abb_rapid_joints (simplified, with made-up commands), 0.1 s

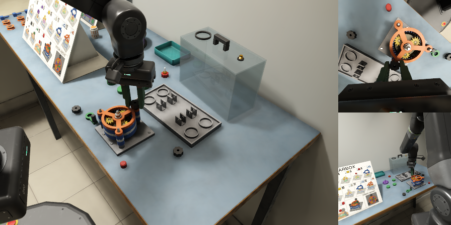R joints -11 31 100 0 49 130, 486 20 87, 0 0 -100, -88 48 0, 25. Torso joints 458. Base. Camera 407 -542 567, 22 70 -68, 95 -31 -1
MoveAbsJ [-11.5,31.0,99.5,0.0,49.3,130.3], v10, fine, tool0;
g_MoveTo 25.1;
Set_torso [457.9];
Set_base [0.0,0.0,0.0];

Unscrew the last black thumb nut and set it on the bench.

MoveAbsJ [-11.5,30.9,99.5,0.1,49.4,101.6], v10, fine, tool0;
g_MoveTo 0.0;
Set_base [-0.1,0.0,0.0];
